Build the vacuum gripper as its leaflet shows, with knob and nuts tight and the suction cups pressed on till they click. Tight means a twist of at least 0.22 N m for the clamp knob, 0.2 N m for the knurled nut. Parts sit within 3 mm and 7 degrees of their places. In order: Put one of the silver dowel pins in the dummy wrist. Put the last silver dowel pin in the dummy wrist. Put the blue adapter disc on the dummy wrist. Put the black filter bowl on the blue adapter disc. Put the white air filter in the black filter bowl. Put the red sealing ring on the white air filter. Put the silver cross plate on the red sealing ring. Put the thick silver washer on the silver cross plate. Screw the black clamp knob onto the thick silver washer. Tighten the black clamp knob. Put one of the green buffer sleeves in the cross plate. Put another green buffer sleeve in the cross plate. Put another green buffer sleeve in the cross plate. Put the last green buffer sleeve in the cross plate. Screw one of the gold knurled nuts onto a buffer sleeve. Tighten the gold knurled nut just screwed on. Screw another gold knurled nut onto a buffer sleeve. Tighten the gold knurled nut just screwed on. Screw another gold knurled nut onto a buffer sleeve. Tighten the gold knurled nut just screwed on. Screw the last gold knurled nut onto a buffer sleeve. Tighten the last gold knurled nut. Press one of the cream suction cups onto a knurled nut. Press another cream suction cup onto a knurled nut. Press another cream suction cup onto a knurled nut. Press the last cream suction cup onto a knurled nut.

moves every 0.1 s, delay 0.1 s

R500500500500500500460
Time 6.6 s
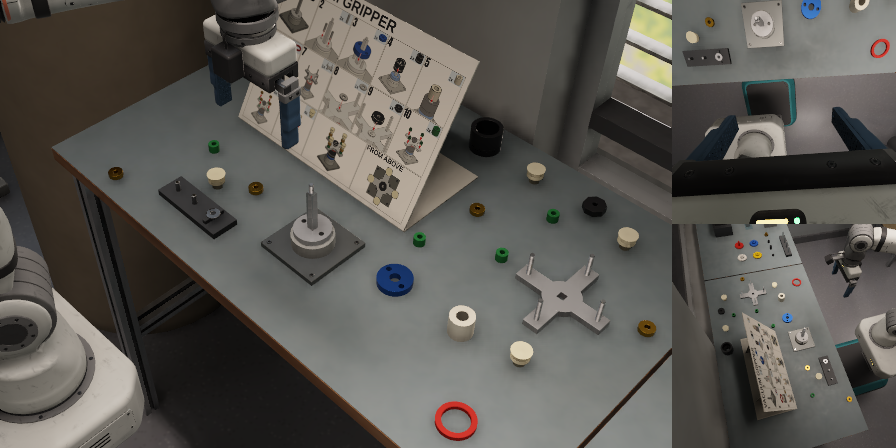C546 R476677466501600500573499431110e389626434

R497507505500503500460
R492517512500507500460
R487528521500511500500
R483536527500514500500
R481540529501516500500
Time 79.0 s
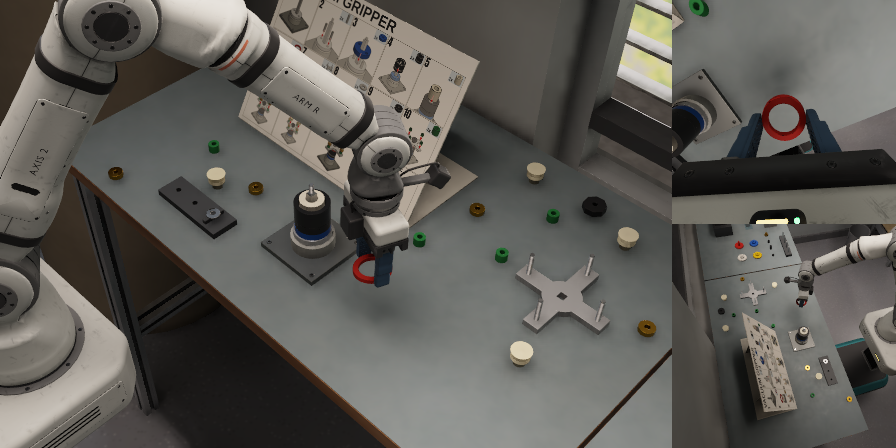C546 R511738468500600500541499409050e440621450

R474480544501496501500
R473481543501496501500
R474482544500497500500
R474486543500497500500
R478499536500497500500
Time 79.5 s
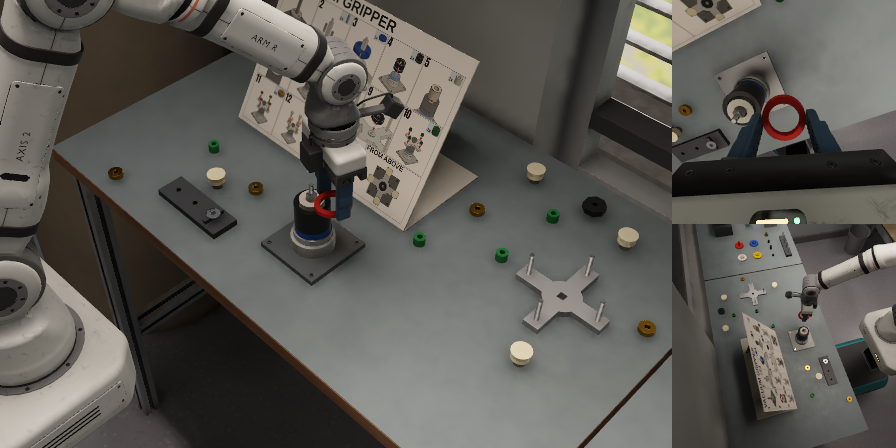C546 R497729491501600499547499412050e429617456

R484513526501497501500
R492521514
R498521505
R500518500
R500514499
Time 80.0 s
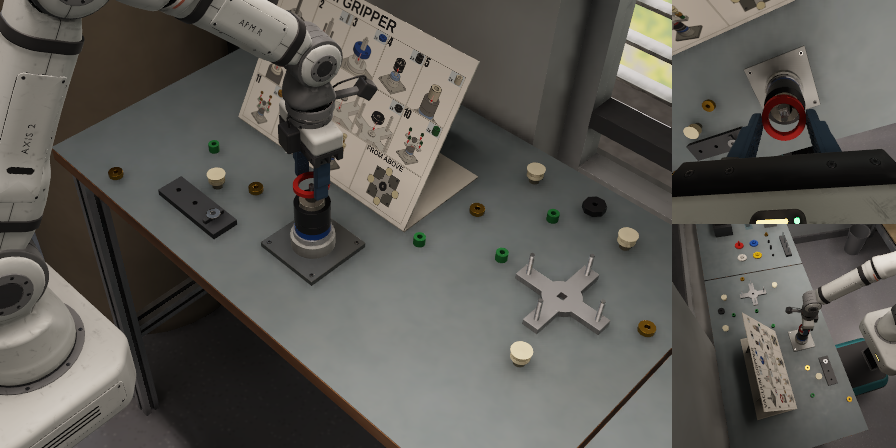C546 R492735500500600500550500413051e431619460

R500508499
hold
R500500500
hold
R500500500500500500494
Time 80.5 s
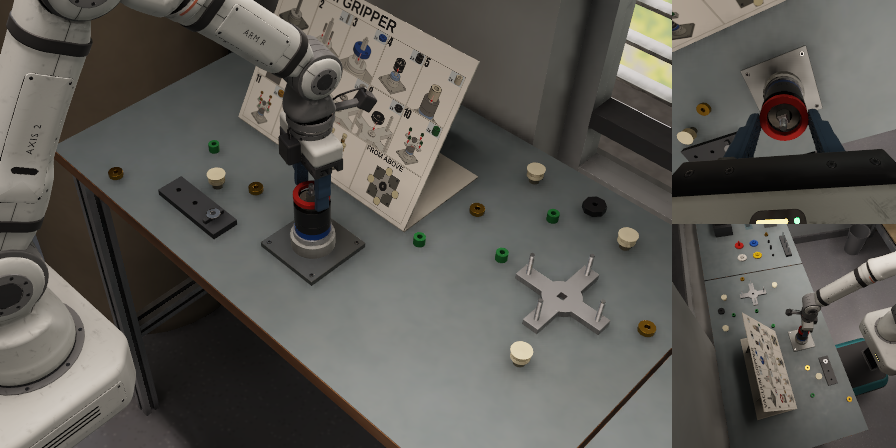C546 R492739500500600500550500413056e433620461

R500501500
R500502500
R500504500
R500505499
R500504499
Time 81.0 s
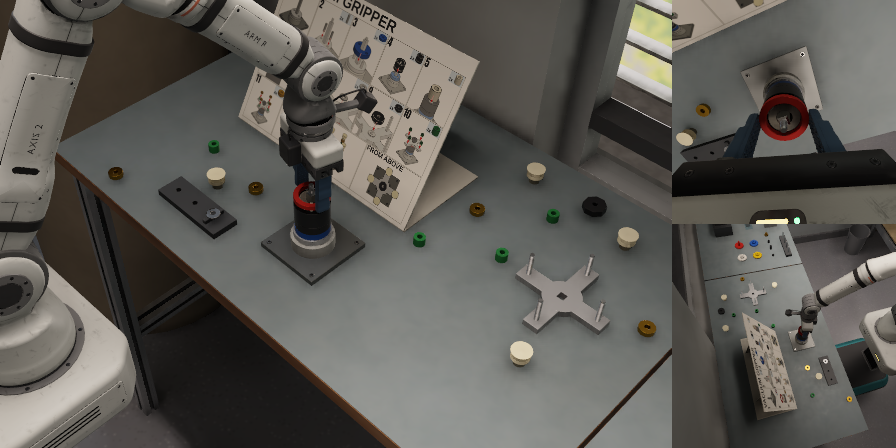C546 R492740500500600500550500413056e434621462

hold
hold
hold
R500501501
R500502501
R500502501
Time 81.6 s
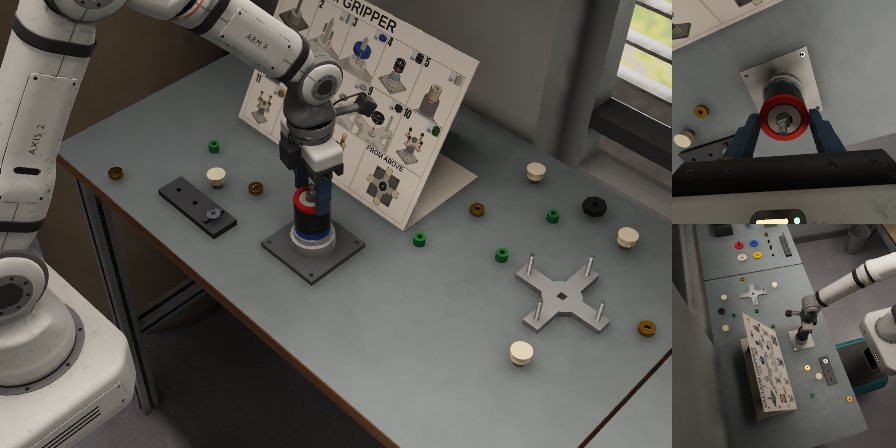C546 R492741500500600500550500413057e434621462

R500502500
hold
hold
R500502500500500500513
hold
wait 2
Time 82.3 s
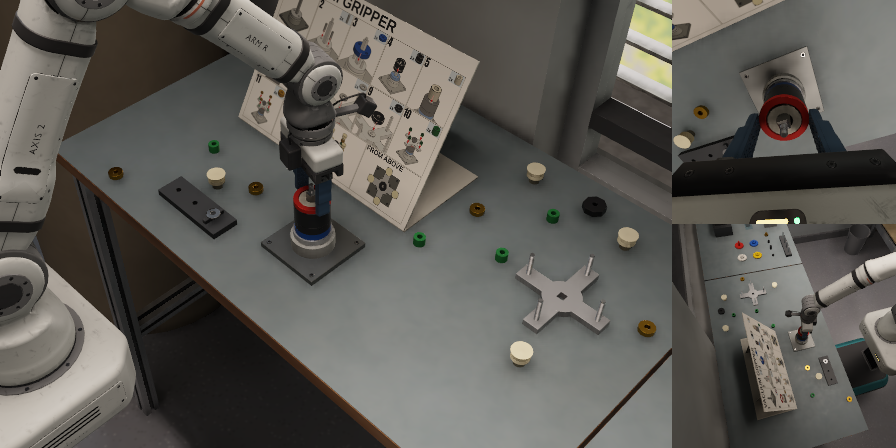C546 R492742500500600500550500413065e434621462

hold
hold
hold
hold
R500491500
R500482500
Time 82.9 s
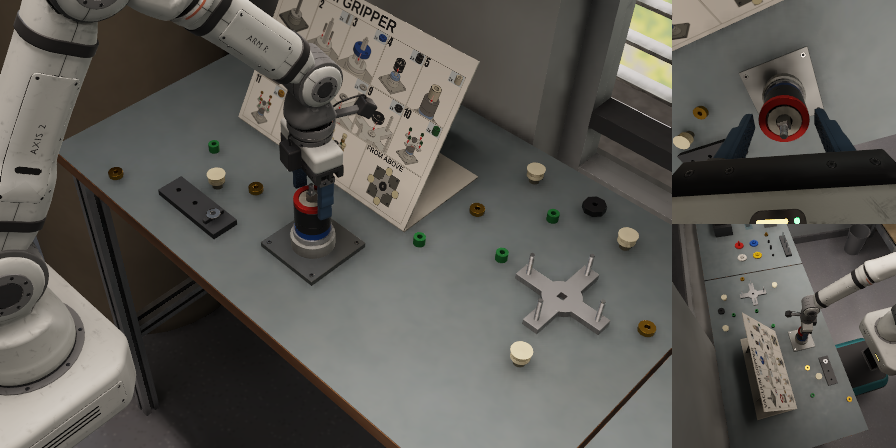C546 R492741500500600500550500413070e434621462

R500477500
R503478499500501500512
R517483495500503499500
R534490490501506498500
R548500486501508497500
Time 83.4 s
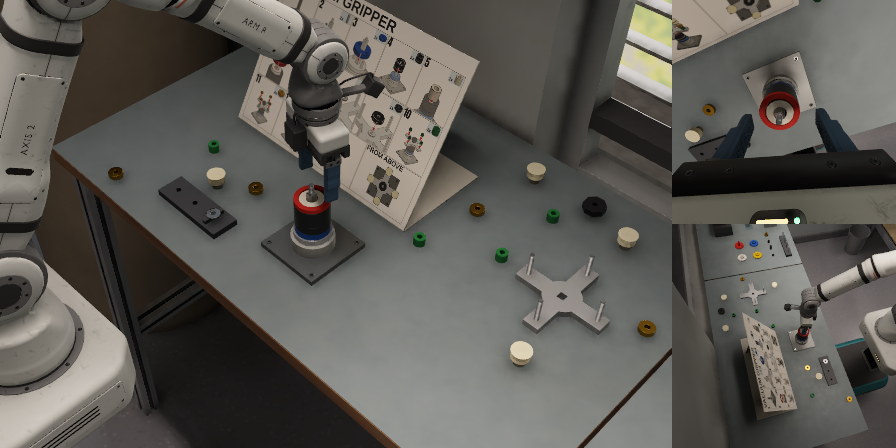C546 R499731498502600501546500411081e433620459

R554508484501509497500
R555511483501509497500
R556511483501509496500
R556511483501509496500
R555512483501509496500
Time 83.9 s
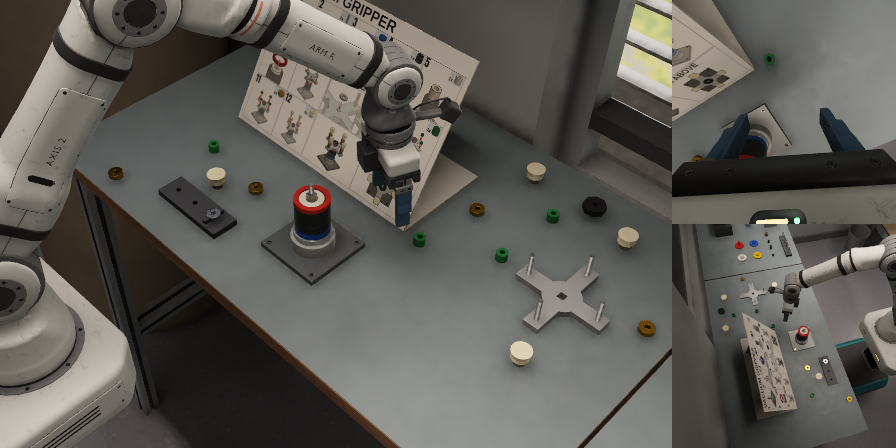C546 R527736490507600502531500405082e450629459

R556512483501509496500
R556511483501509495500
R556511483501509495500
R556511483501510495500
R556511482500510496500
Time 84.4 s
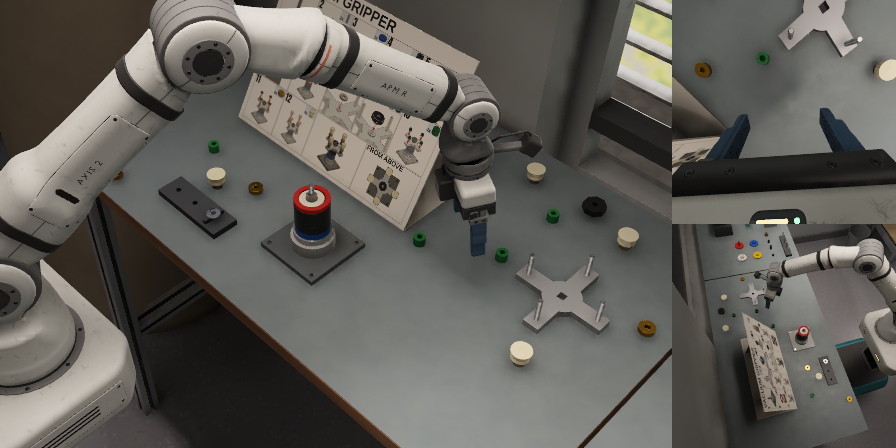C546 R553741482513599502517500401082e464641457

R556511482500509496500
R554513484500508496500
R549514485500508496500
R536516489500506496500
R523516493500504497500
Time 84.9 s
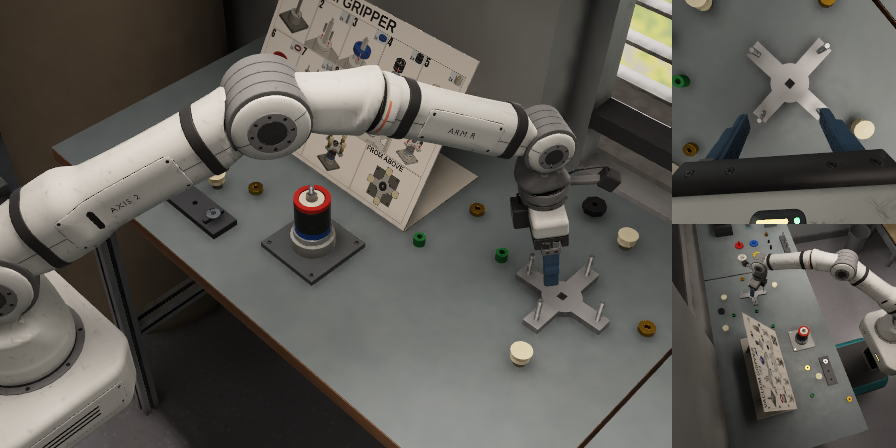C546 R580748473519598500501500400082e481662455

R510510498
hold
R500499500
hold
R500500500
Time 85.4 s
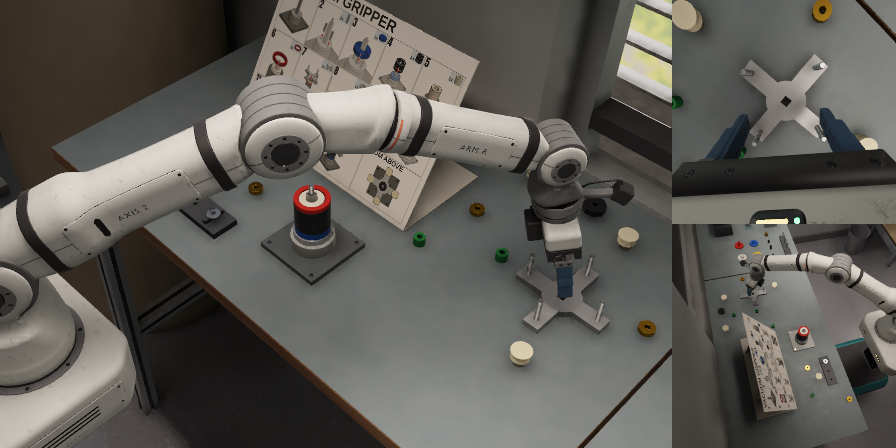C546 R584751472521598500499500400082e484670455

hold
R501505499
R504514498
R507522497
R507525498
R505525499
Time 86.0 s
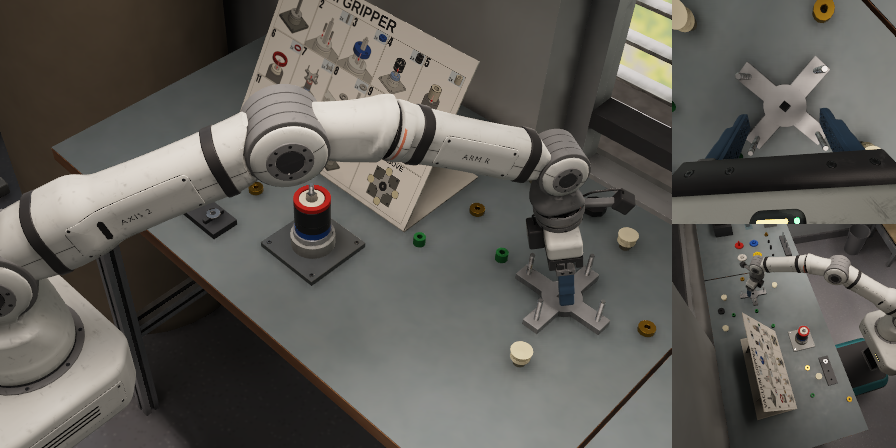C546 R586758471521598500499500400082e487676455

R504523500
R504518500
hold
hold
hold
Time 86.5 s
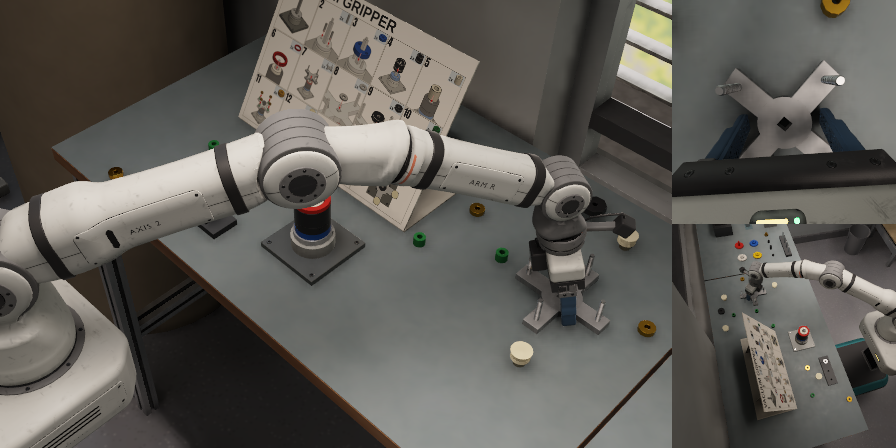C546 R588767471521598500499500400082e489682455

R499500500500500500466
hold
hold
hold
hold
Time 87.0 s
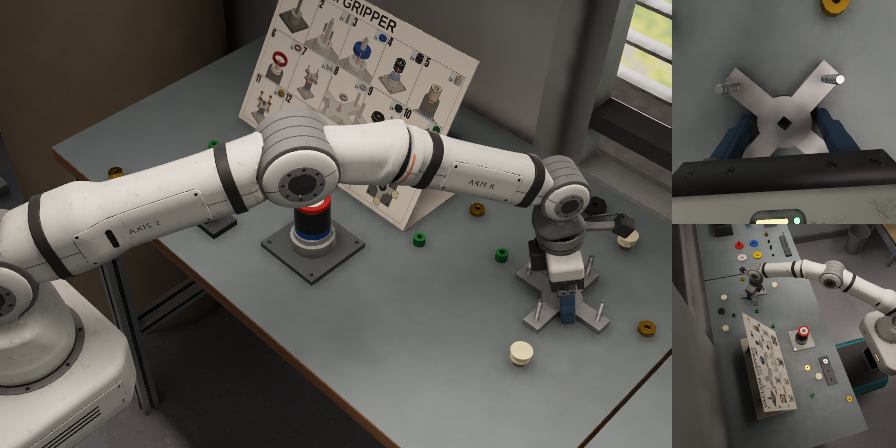C546 R588766471521598500499500400067e489682455

hold
hold
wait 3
R500494500
R499489500
R489480503
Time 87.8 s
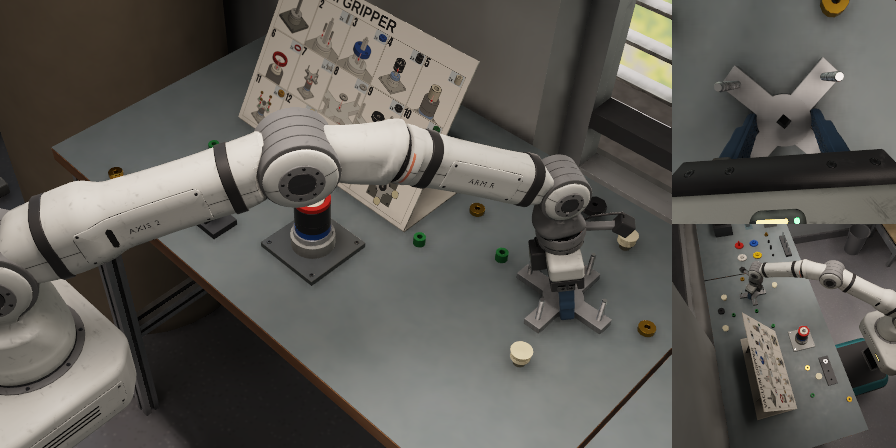C546 R588765471521598500499500400061e488680455

R476474507
R461471512
R452474515
R447477516
R447478516
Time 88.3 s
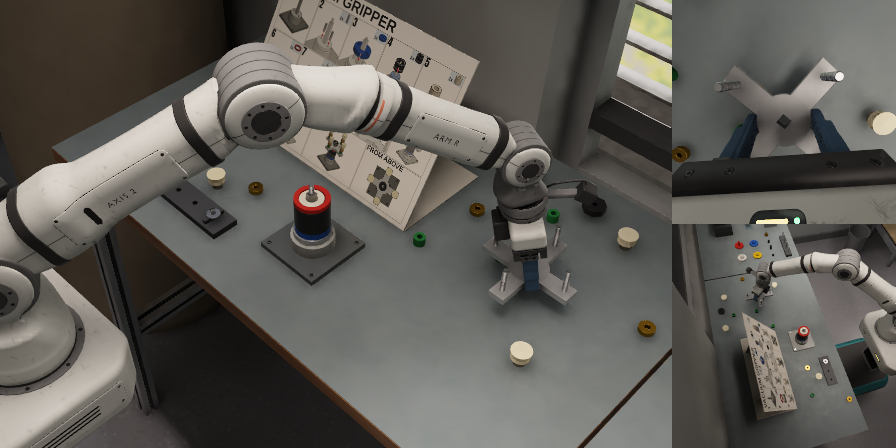C546 R568753477521598500499500400061e475654457

R447479515
R447479516
R447479516
R447478516
R448478516
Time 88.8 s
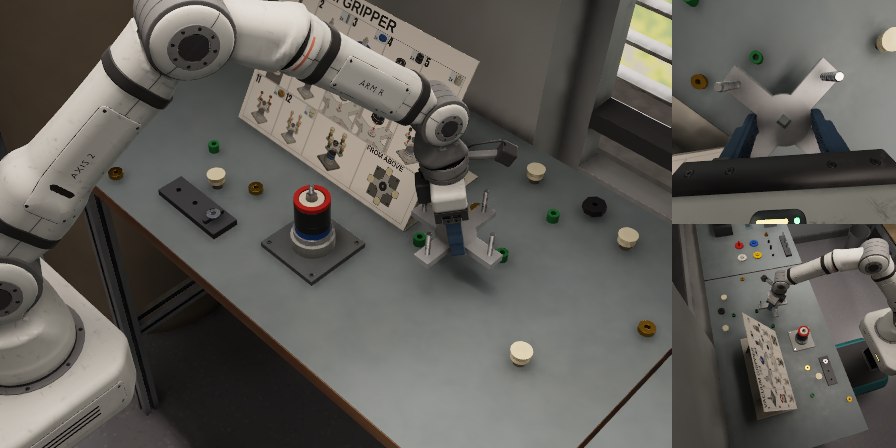C546 R543743485521598500499500400061e460637459

R448478516
R447479516
R447479516
R448479516
R448479517
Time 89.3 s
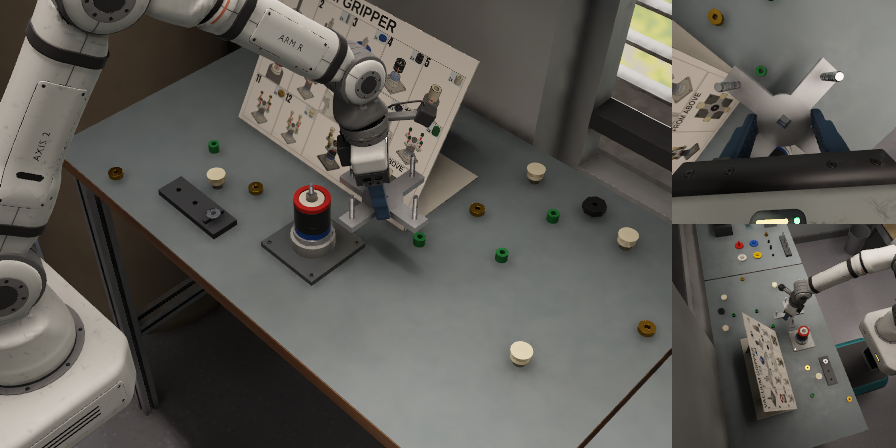C546 R516733493521598500499500400061e439622458

R449484516
R453490515
R466502511
R481511507
R493511503
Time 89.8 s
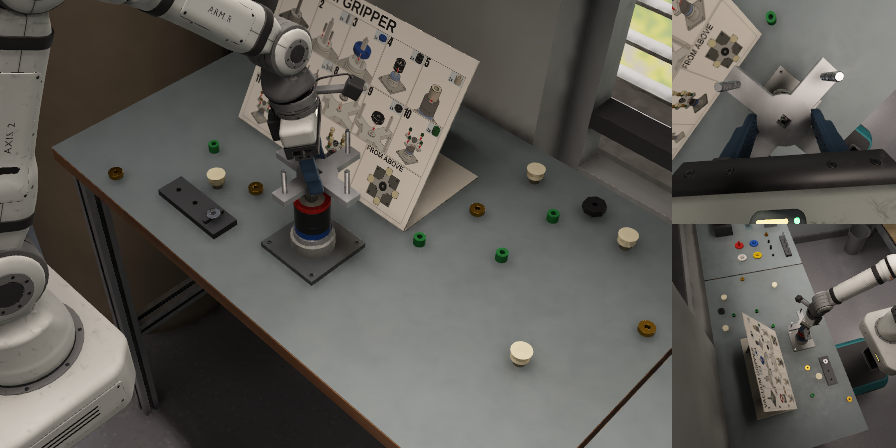C546 R493730500521598500499500400061e422615457

R498504501
R499499500500499500500
hold
hold
R500499500
R499501500
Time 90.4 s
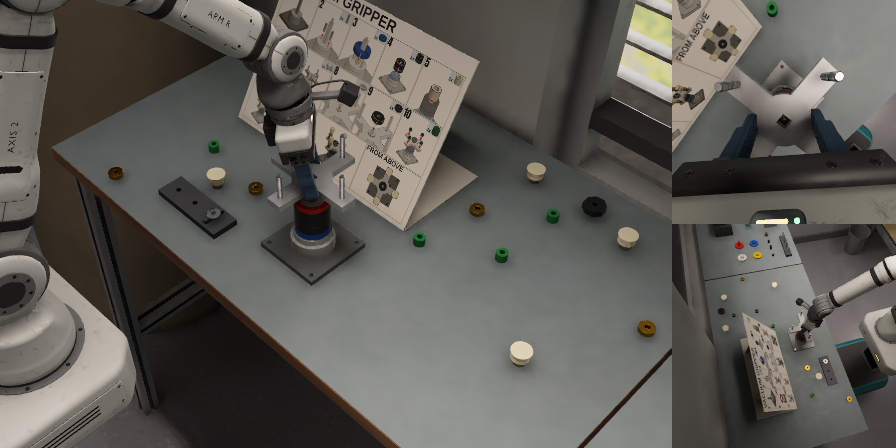C546 R492732500521598500500500400061e423616457

R499506500
R499511500
R499512500
R499509500
R499504500
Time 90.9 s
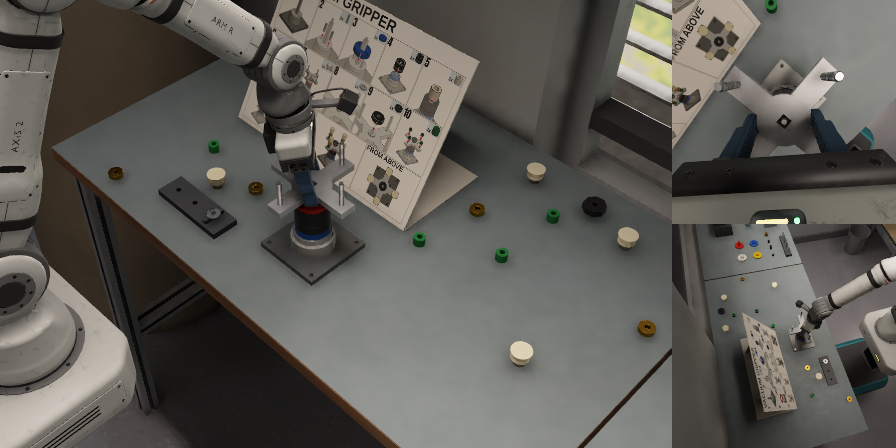C546 R492736500521598500500500400061e424617459

hold
hold
R500503500
R500507500
R500506500
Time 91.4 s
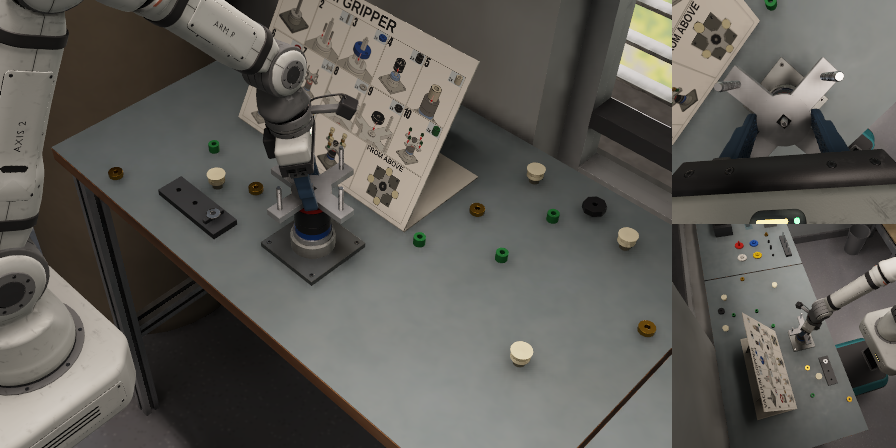C546 R492739500520598500500500400061e426617460

hold
hold
R500500500500501500513
hold
hold
hold
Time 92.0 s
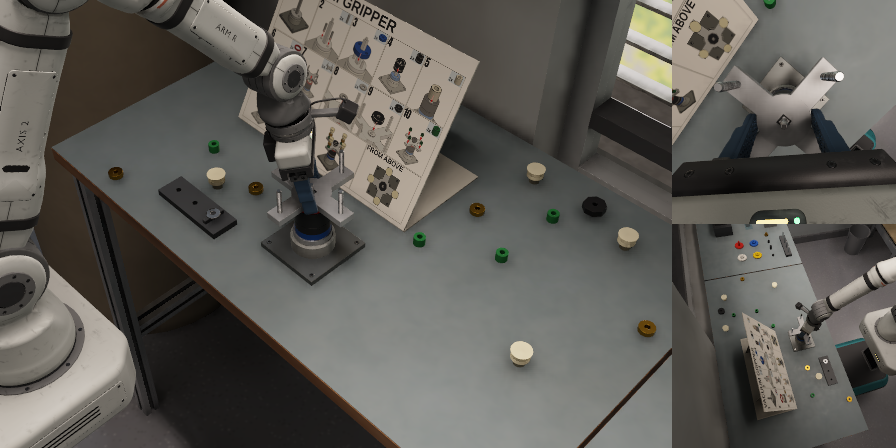C546 R492739500520598500499500400071e426618460

hold
hold
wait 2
R500486500
R500472502500499500466
R496463511500497501500
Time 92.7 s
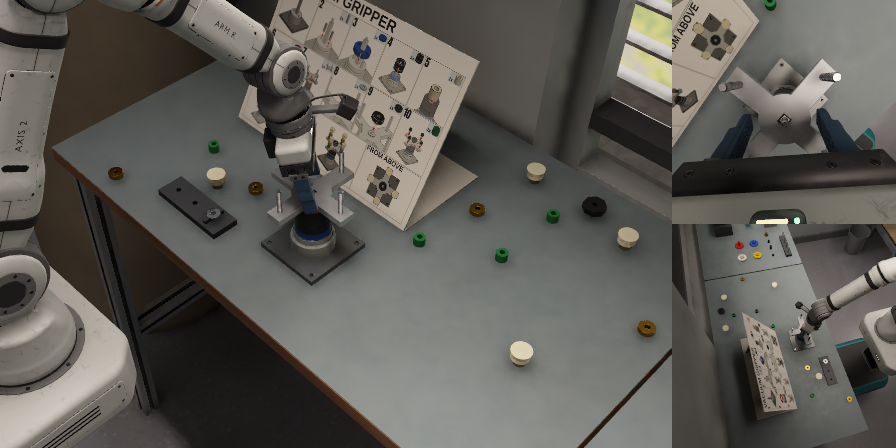C546 R492734500521598500500500400074e424616458

R490469521500495502500
R478494524499492504500
R466521521499489506500
R458536517499488506500
R457538515500488506500
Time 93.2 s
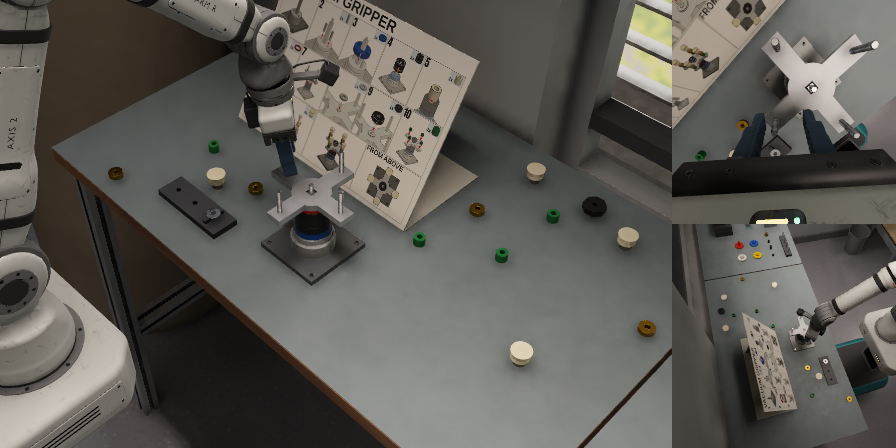C546 R479734511513599501515499401040e420616461

R456538512499487507500
R456537509499487507500
R456535505499487506500
R458531500499488505500
R468525496499491504500
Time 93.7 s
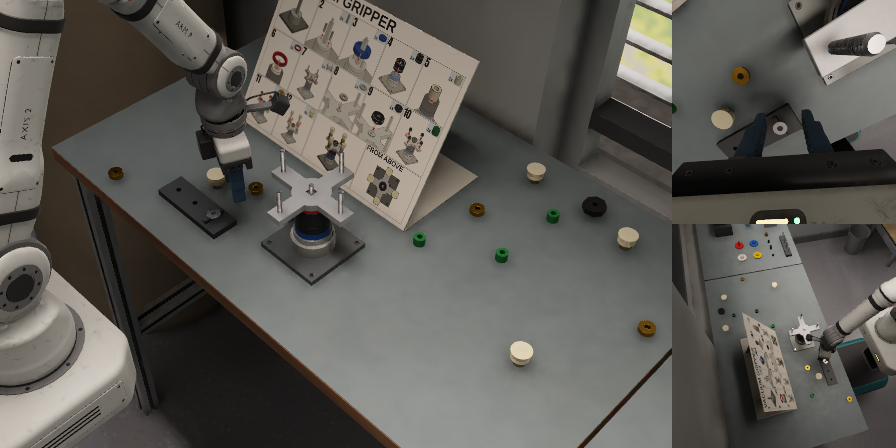C546 R456753514503600501537500407040e421620471

R480519495499494503500
R490511496
hold
hold
hold
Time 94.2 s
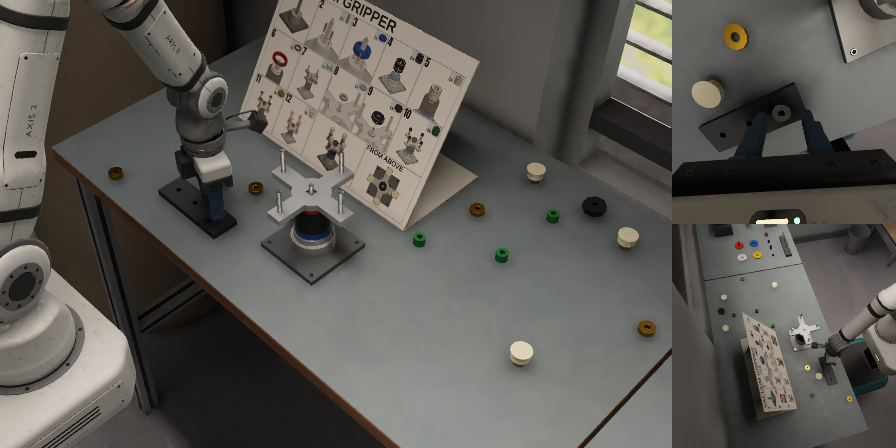C546 R451759513500600500542500409040e422621474

R499504501
R498509502
R498511502
R500509501
R500505500
R500502500
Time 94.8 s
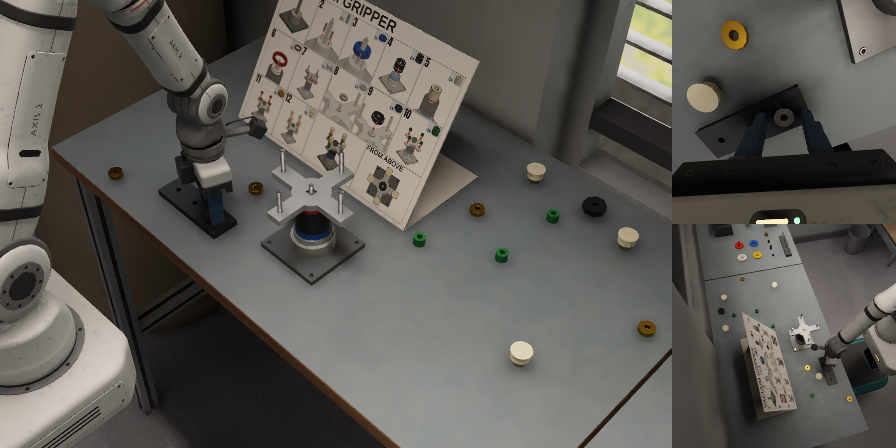C546 R450763514500600500542500409040e424623477

hold
R500500500500500500473
hold
hold
hold
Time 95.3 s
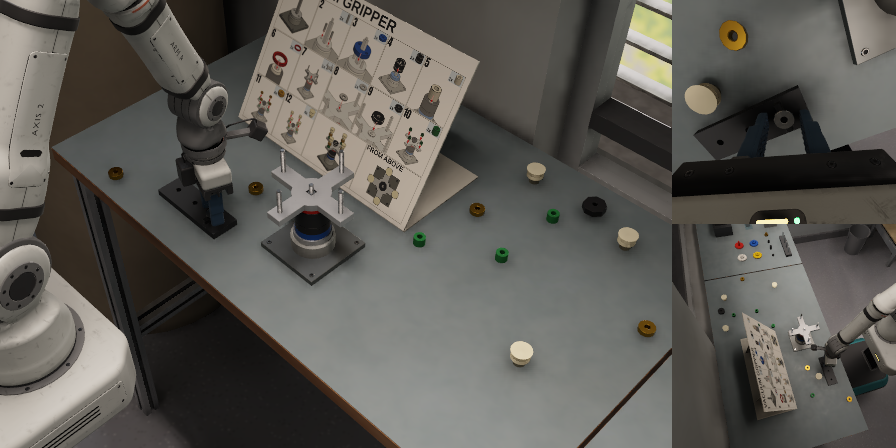C546 R450763514500600500542500409032e424623478

hold
hold
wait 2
R500495500
R501488499
R505476495500502501500
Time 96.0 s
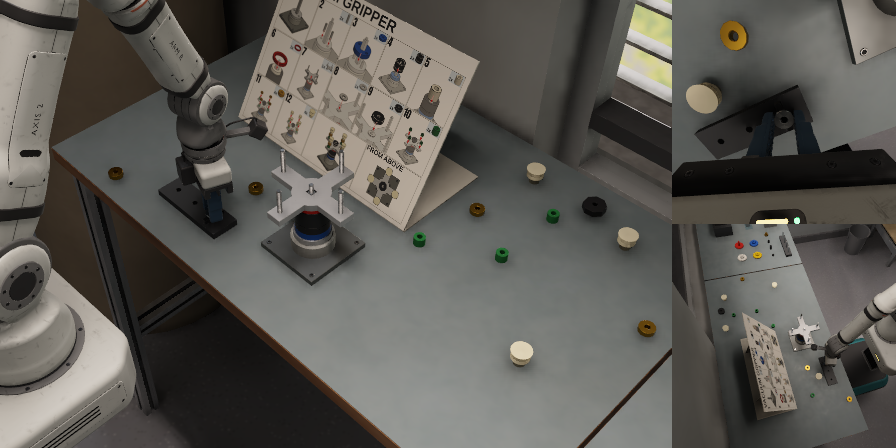C546 R450762514500600500542500409023e423623477

R511467491500505501500
R520460487499509502500
R528457484499511502500
R536459484499513501500
R541462484500514500500
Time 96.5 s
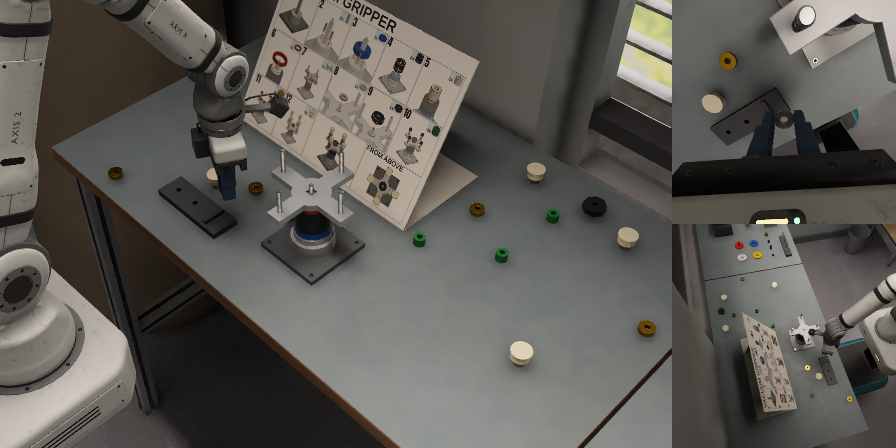C546 R460743508498600500530500404023e419616464

R545467485500514499500
R548472486499514498500
R549481488499514498500
R546492491500512498500
R535505495500508499500
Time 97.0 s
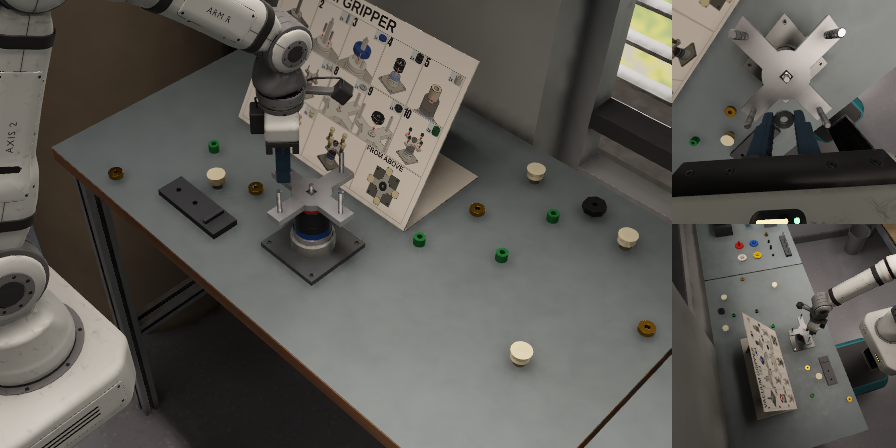C546 R484729501499600500504500400023e422615457

R522514499
R510512501
hold
hold
hold
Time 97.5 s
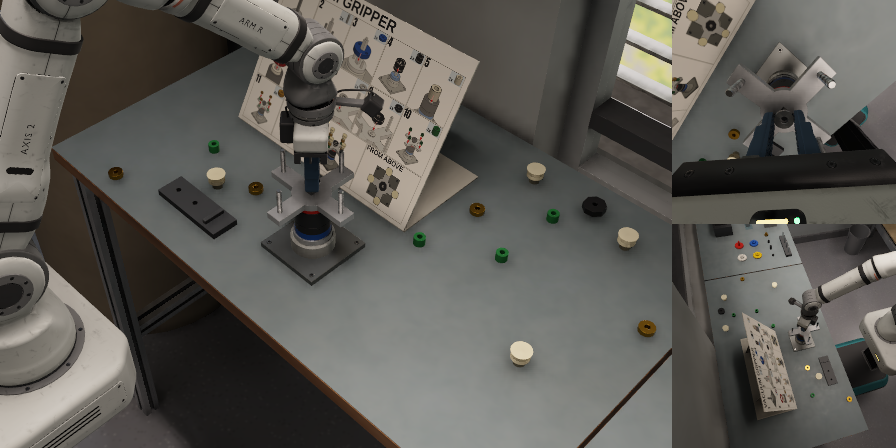C546 R492733500500600500500500400023e430619459

R499504501
R499507501
R500506500
R500503500
hold
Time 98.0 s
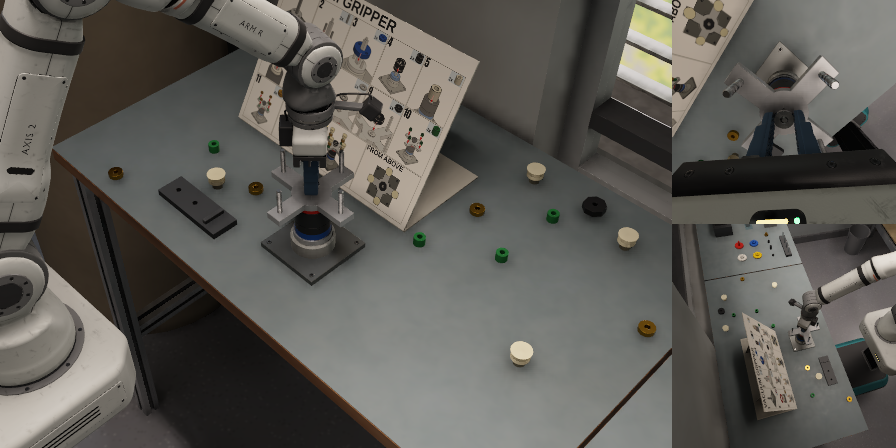C546 R492735500500600500500500400023e431619460

hold
R500505500
R500509500
R500508500
hold
hold
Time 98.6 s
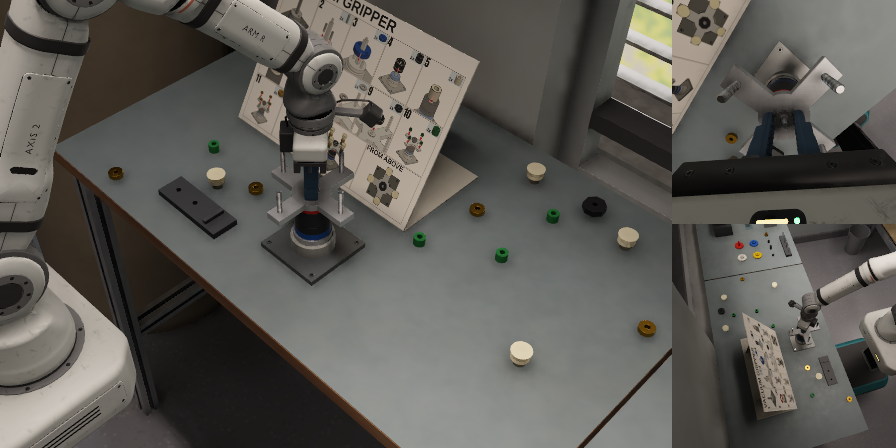C546 R492737500500600500500500400023e432620461

R500500500500500500512
hold
hold
hold
hold
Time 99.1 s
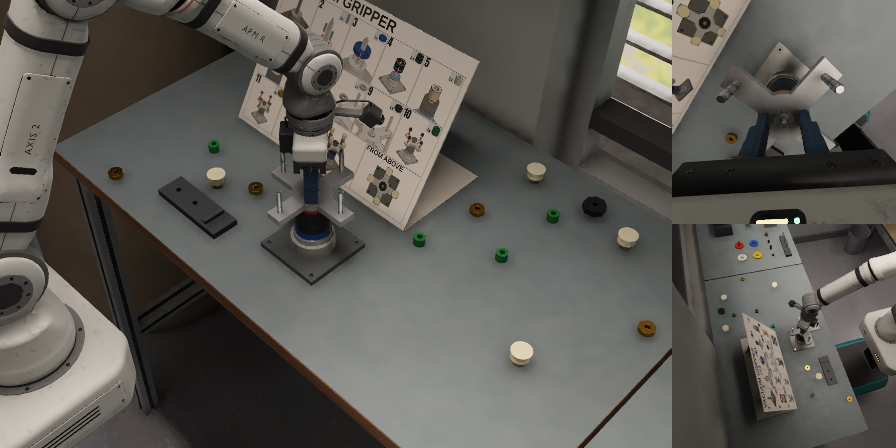C546 R492737500500600500500500400034e432620461

hold
R500485500
R500469500
R500456500
R500453500
R500460501
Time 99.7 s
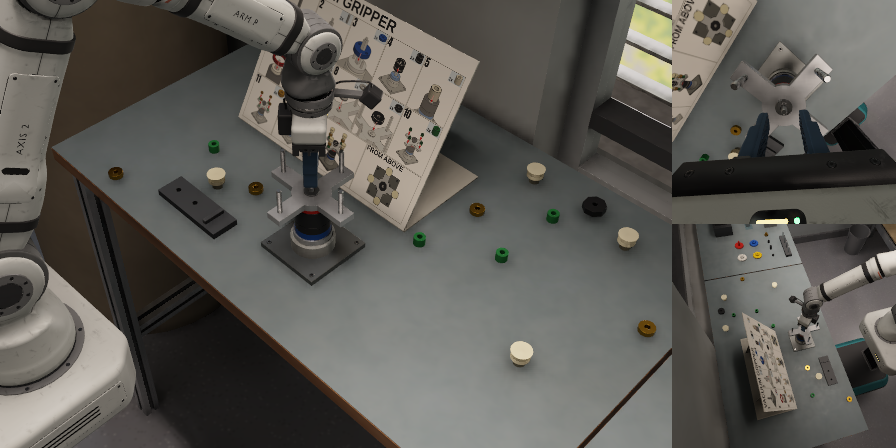C546 R492724500500600500500500400035e425616456

R500471500
R500485500
hold
hold
R500500500
